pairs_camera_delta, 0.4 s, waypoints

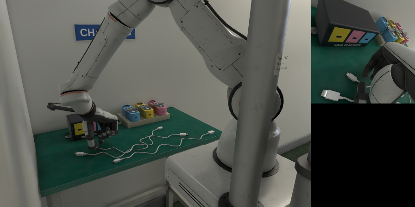R -229 174 897, 4 95 29, 28 -29 91, 5, tips 24 48 155, 25 86 157, 9 62 105, -14 57 94, -31 56 84. Base. Camera 460, -1 -95 -31

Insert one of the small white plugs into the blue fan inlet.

position x=-2 y=+19 z=+5 rotation rx=+0.4 ry=+2.2 rz=+1.3 grip=-1 thumb thumb_x=+0 thumb_y=+2 thumb_z=+0 index index_x=+0 index_y=-2 index_z=+0 middle middle_x=+0 middle_y=+0 middle_z=+0 ring ring_x=+0 ring_y=+0 ring_z=+0 little little_x=+0 little_y=+0 little_z=+0 | base forward=+0 left=+0 turn_left=+0.0
